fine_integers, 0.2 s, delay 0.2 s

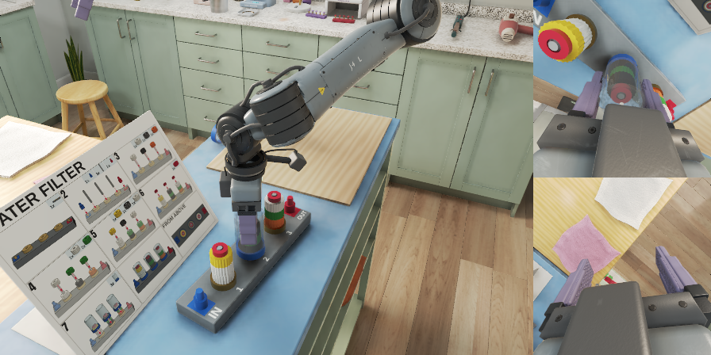R 429 -382 353, 46 -14 -88, -29 -96 0, 94. L 462 303 98, 0 0 -100, -67 -75 0, 55. Base. Camera 839 780 638, -54 -61 -58, -74 67 -1
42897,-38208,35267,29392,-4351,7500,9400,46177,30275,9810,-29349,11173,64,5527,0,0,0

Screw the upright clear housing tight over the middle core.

42904,-38232,35301,29391,-4352,7502,9400,46136,30262,9793,-21756,22656,-103,4573,18,12,0
